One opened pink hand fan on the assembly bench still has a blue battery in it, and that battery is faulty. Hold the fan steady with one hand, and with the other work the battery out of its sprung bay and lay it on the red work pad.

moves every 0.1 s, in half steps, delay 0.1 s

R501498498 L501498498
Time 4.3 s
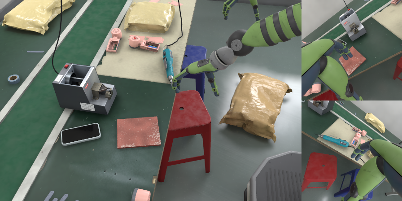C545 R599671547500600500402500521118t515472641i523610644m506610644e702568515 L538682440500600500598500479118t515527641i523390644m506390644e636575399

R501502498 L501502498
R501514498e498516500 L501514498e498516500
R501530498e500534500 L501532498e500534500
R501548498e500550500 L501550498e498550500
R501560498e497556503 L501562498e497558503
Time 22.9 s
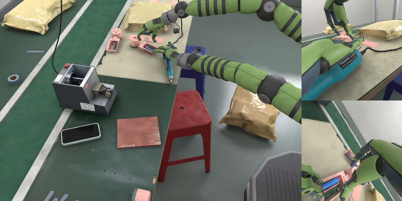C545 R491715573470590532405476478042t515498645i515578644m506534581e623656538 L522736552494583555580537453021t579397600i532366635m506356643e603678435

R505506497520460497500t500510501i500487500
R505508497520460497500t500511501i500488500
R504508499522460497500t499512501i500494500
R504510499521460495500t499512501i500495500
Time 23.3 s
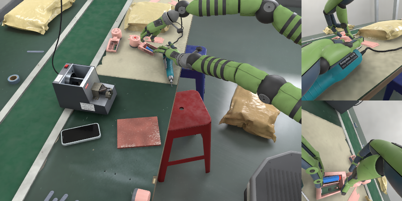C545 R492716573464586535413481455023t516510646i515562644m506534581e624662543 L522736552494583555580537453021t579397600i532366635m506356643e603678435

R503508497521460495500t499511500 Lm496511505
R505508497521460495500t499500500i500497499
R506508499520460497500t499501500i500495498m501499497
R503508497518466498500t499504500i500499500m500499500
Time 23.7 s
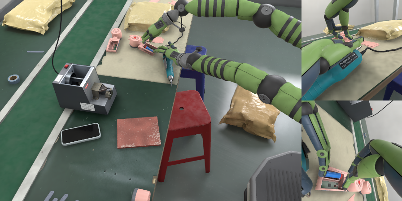C545 R492718574458583536425491435014t516517647i515558643m506535580e623668544 L522736552494583555580537453021t579397600i532366635m505356643e603678435

R503508497512474499500t499504500m500499501
R501508496508486498500t499504500
R501506498t499504500 Lm497511505
R501506498502498500500
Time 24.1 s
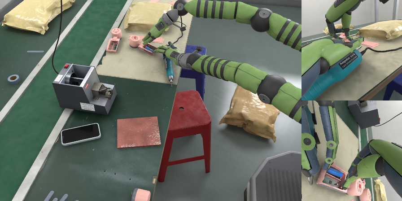C545 R491720574454581536435496424011t516520647i515558644m506535580e621672543 L522736552494583555580537453021t579397600i532366635m505356643e603678435

R504504499t499500500
R504502499t499502500i500496499m500499499
Rt499501500i499500500m500499500
Rt499500499i500499499m500499501
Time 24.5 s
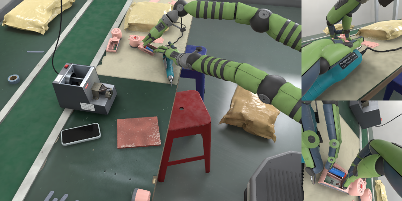C545 R492721574453581536435496424009t516521647i515556643m506534580e621673543 L522736552494583555580537453021t579397600i532366635m505356643e603678435

Rt499503499i500498499m500499498
Rm500500497
Rm500500497
R501502498i500503501m500499502 Lm498511506
R501508498m500499503
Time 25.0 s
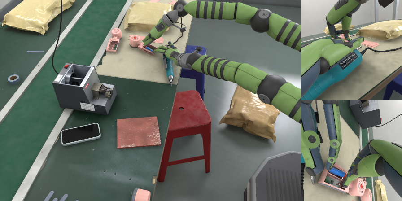C545 R492721574453581536435496424005t516524647i515555643m506535578e621673543 L522736552494583555580537453021t579397600i532366635m505356643e603678435

R500514498500500498500
R500514498t499499499m500499502
R501512498
R502508501
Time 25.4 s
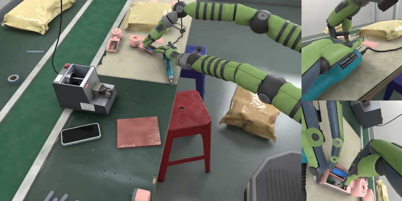C545 R491723573454581536435497424006t516525647i516558644m506535581e620674542 L522736552494583555580537453021t579397600i532366635m506356643e603678435

R505506503
hold
R504502501 Lm497510505
Ri499500500
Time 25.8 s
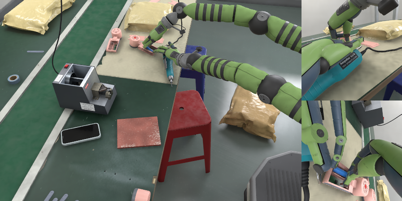C545 R491724574454581536435497424005t517526647i516558644m506534582e620675542 L522736552494583555580537453021t579397600i532366635m506356643e603678435

hold
hold
hold
Rt498502499i500498501 Lm496510505
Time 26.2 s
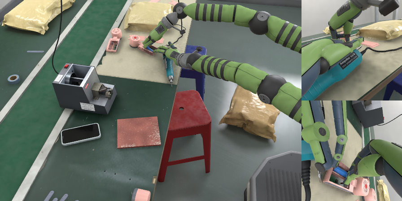C545 R492725574454581536435497424005t517526646i515558643m506534582e620675542 L522736552494583555580537453021t579397600i532366635m506356643e603678435

R501500496t498505498i500496500
Rt499505499i500495500
Rt499500499
R501498496t499502500i501495498m501499499
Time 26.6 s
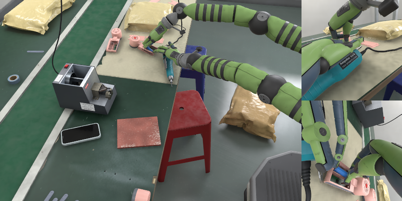C545 R492725574454581536435497424000t516531646i515556644m506534582e620675542 L522736552494583555580537453021t579397600i532366635m505356643e603678435

Rt499507500i501492497m501500496
Rt499510500i501490496 Lm497510504
Rm500500496
R501494496t499511499m500500496
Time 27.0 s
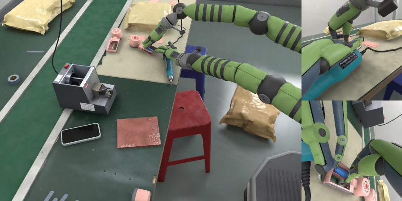C545 R491725574454581536435497424000t516531646i515554644m507534580e620676542 L522736552494583555580537453021t579397600i532366635m505356643e603678435

R501490496m500500496
R502482493t500510499m500500496
R502474493 Lm498511506
R504462493
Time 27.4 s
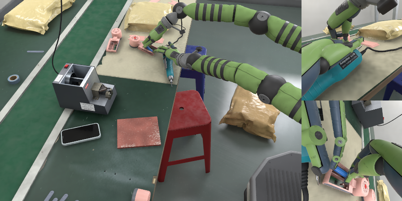C545 R491724574454581536435497424000t516531646i515554644m506535578e620675542 L522736552494583555580537453022t579397600i532366635m505355642e603678435

R504454491
R506448490
R506450492
R507464494m500500496
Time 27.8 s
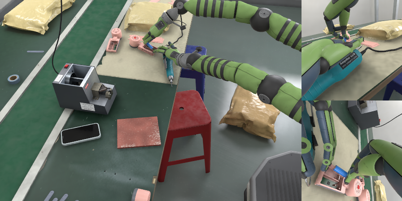C545 R492717573454581536435497424000t516532646i515554644m506535578e621671542 L522736552494583555580537453021t579397600i532366635m506356643e603678435

hold
hold
hold
Rm500500496
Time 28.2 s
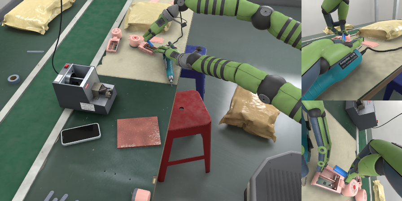C545 R492714572454581536435497424000t516532646i515554644m506535577e621669542 L522736552494583555580537453021t579397600i532366635m506356643e603678435

hold
R501490498 L507500494
R501480498m501500496 L507484494
R501468496 L510470483m497511506
R503462495 L516458463
R503458495 L519450442m499503501
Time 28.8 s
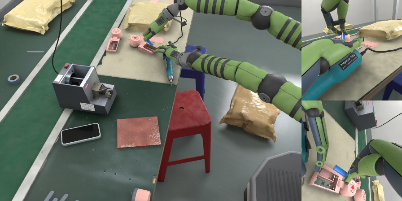C545 R492712572454581536435497424000t517532646i515554644m507535575e621668541 L522734552495584555580536452018t579397600i532366635m504363647e603676435

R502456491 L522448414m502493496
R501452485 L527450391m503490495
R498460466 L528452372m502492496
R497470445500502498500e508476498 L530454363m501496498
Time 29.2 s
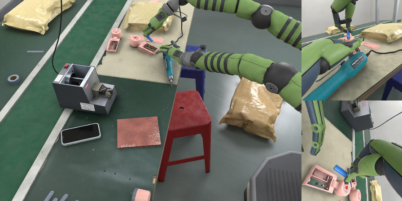C545 R492705572454581536435497424000t517532646i515554644m507535575e620666539 L525727540496584554581535452019t579397600i532366635m505360645e601655425

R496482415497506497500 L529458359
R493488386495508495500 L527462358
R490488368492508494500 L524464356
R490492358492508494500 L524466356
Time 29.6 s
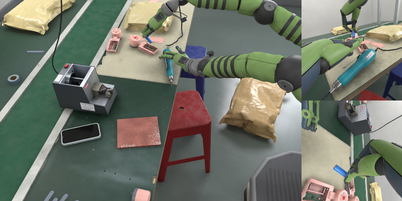C545 R491701560457583536433497426000t517532646i515554644m507535575e622659539 L530720518496584554581535453021t579397600i532366635m506356643e599636406

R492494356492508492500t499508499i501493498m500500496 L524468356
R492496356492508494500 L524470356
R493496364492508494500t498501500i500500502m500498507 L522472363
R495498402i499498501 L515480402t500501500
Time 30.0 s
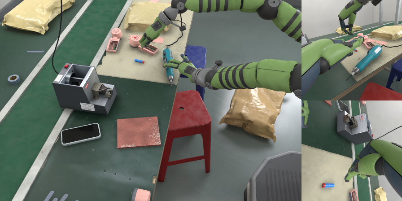C545 R489701537462586534430497429000t517537646i516549642m507535573e621651533 L534715495496584554581535452021t579397600i532366635m506356643e599625386

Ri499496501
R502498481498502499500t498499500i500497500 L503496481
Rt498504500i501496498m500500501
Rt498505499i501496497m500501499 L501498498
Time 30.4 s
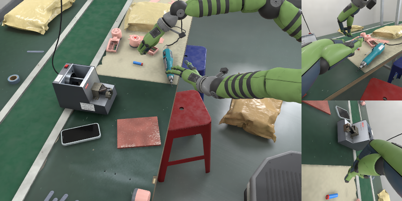C545 R489701525464587533428496431000t517536646i515549645m507533578e620648528 L536713483496584554581535452022t578398600i532366635m506356643e600621374

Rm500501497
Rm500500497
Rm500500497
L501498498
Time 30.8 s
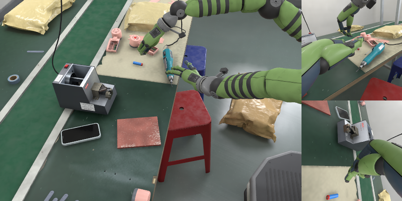C545 R489701525465588533427496431000t517536646i515549644m506534576e620647528 L536713483496584554581534452022t579398600i532366635m506356643e600621374

R501500504t499502500i500497499 L503496487
R497504513502496501500t499494500i500504500m500499501 L507492461
R494512524505490503500t499485501i500513501m500499504 L511488427
R489520540509484504500t499481500i500516500m500499505 L516486397
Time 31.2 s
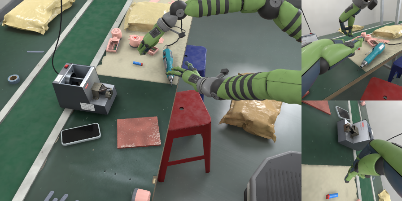C545 R488701526464587533428496430000t517534646i515551644m506534576e620648528 L536712480496584554581534452022t579398600i532366635m506356643e601621372

R485528549509480504500t498484500i500512500 L520482378
R483536556512478505500m500501503 L522482369
R484542553512478505500i500501500 L523480365
R486546551512478505500t499497499 L523480365
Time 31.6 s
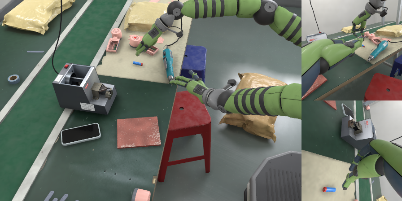C545 R485706534458585533436499423015t516519647i515565644m506532580e617656530 L539710461496584554581535452022t579398600i532366635m506356643e604618356

R489550546512478505500 L523480367
R491552539510478506500 L521482373
R494552532510480506500m500501501 L518484380e546512386
R497546523509484504500 L518484389e545518390
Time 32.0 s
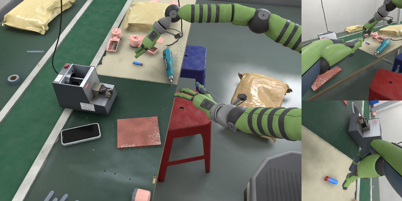C545 R483714541452582532446502416014t516520647i515565644m506533581e614666531 L542707439496584554581535452022t579398600i532366635m506356643e611617336

R499538515507486502500 L516484397e543528391
R500530508505490503500m500501501 L517486401
R501526504504492501500 L516488404
R500520502504494501500 L516488404
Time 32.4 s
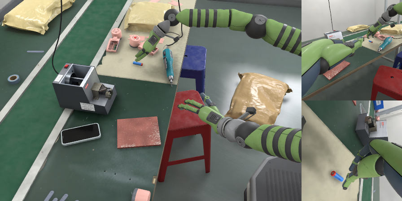C545 R482721544448580532453504412014t516520647i515565644m506533581e613673531 L545705423496584554581535452022t579398600i532366635m506356643e619620318

R502514500502494501500t499496498 L515486400
Rm500501501 L517482391
L519480382
L520478372
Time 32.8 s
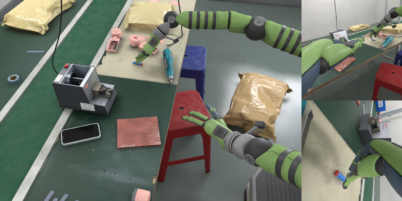C545 R481723544447579531456505411012t517522647i515565644m506533582e612675531 L547703406496584554581534452022t579398600i532366635m506356643e627632298

L520478370
Rt499494498 L521480373
L519482386
L516486407
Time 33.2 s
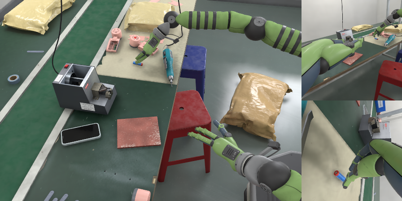C545 R482723544447579531456505411012t517522647i515565644m506534582e612675531 L550700386496584554581535452022t579398600i532366635m506356643e640653279

L512490431
L508492459
hold
hold
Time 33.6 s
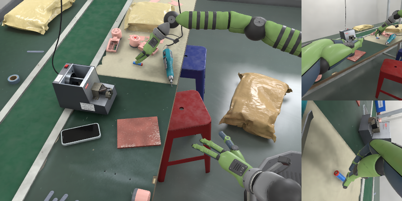C545 R482723544447579531456505411012t517522647i515565644m506534582e612675531 L552698375496584554581535452022t579398600i532366635m506356643e648663272

L502498500
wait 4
R502498501 L501498504
hold
hold
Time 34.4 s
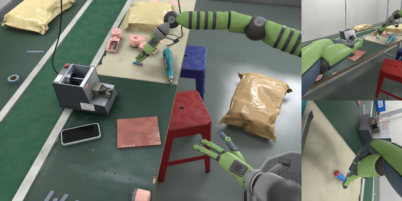C545 R481723544447579531456505411012t517522647i515565644m506534582e612675531 L552698374496584554581534452022t579398600i532366635m506356643e649664272

R502498501
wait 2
R504500501
R504510501502500501500
R504522501502498501500
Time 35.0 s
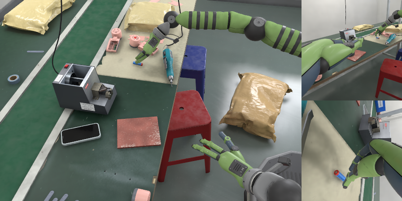C545 R481723544447579531456505411012t517522647i515565644m506534582e612675530 L552698375496584554581534452022t579398600i532366635m506356643e648663272

R504530501502498501500
R504532501
R502526501
R502520500
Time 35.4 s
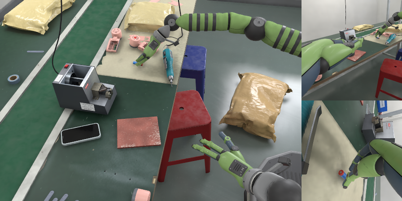C545 R482728545446578532456506410012t517522647i515565644m506534582e613677532 L552698375496584554581534452022t579398600i532366635m506356643e648663272

hold
hold
hold
hold
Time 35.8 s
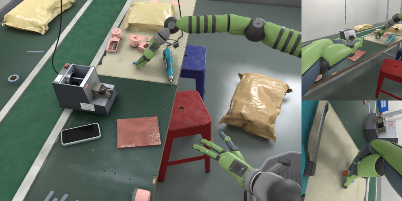C545 R482730544446578532456506410012t517522647i515565644m506534582e613678532 L552698375496584554581534452022t579398600i532366635m506356643e648663272

Rt499504498i500495500m500500501
hold
Rt499504498i500495500
Rt499498498i500495500
Rt498496499i500495500
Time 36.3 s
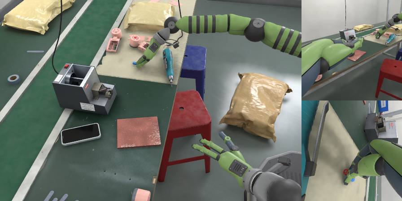C545 R482730544446578532456506410001t517531646i515561644m506534582e613678532 L552698375496584554581534452022t579398600i532366635m506356643e648663272

Rt498501499i500497499m500500499
Rt498506499i500495498m500500497
Rt499510499i501492497m500500496
Rt500506499i501494497
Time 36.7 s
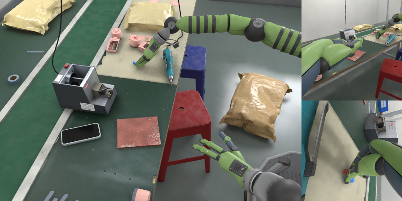C545 R482730544446578532456506410000t517533646i515559644m506534581e613678532 L552698375496584554581534452022t579398600i532366635m506356643e648663272

Rt499502500i500497498m501500496
Rm501500496
Rt499502500i500496499m501500496
Rm500500496
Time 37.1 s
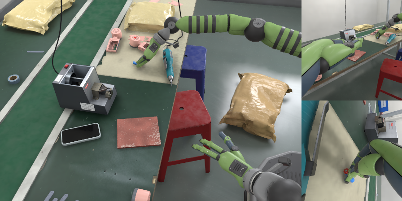C545 R482730544446578532456506410000t516534646i515559643m506534579e613678532 L552698375496584554581534452022t579398600i532366635m506356643e648663272

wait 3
Ri500497499m500500496
hold
R504496499
R504490499t500503500m501500496
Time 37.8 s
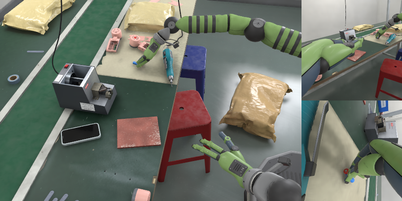C545 R482730544446578532456506410000t516534646i515559643m506534576e613678532 L552698375496584554581534452022t579398600i532366635m506356643e648663272

R506480499
R505466497
R507454494
R509444494
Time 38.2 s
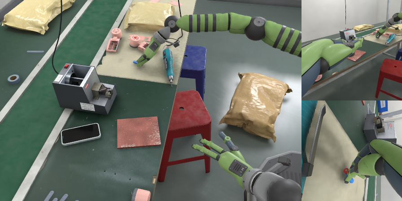C545 R482728544446578532456506410000t517534646i515559643m507534575e614676533 L552698375496584554581534452022t579398600i532366635m506356643e648663272

R509450494
R507466496
hold
hold
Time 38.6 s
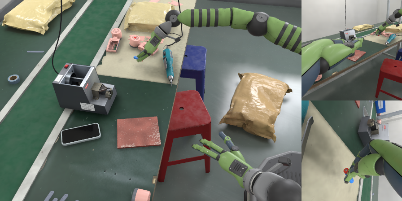C545 R483720543446578532456506410000t517534646i515559643m507534575e615671534 L552698375496584554581534452022t579398600i532366635m506356643e648663272

hold
hold
R505486478
R507474453t498504500i501496499m500500497
R511462417
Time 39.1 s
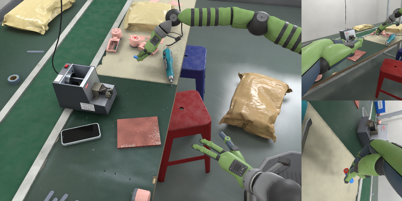C545 R483720542446578532456506410000t517534646i515559643m507534575e615670534 L552698375496584554581534452022t579398600i532366635m506356643e648663272

R510458390
R512462372
R512468365
R511476361e499446463
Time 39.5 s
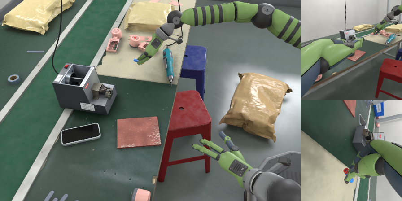C545 R484714527446578532456506410000t517534646i515559644m506534574e618660533 L552698375496584554581534452022t579398600i532366635m506356643e648663272

R511480359
R508484358
R508486358 L502498501
R506492356
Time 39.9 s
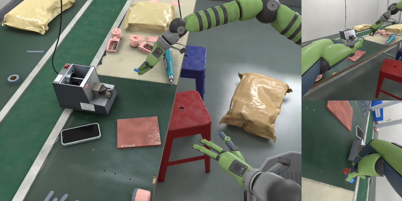C545 R486710504446578532456507410000t517534646i515559644m506534574e617651526 L552698375496584554581534452022t579398600i532366635m506356643e648664272

R507494358
R507498358
R507502358
R505508359
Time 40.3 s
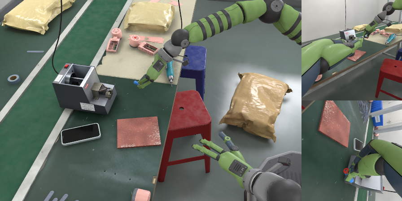C545 R486710481446578532456506410000t517534646i515559644m506534574e615645514 L552698375496584554581534452022t579398600i532366635m506356643e648663272

R505514359
R503520359
R502528364
R501540376
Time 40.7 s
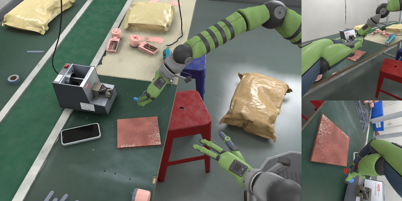C545 R487712458446578532456507410000t517534646i515559644m506534574e611642499 L552698375496584554581534452022t579398600i532366635m506356643e648663272

R501552395
R500558426
R499558455
R501548479
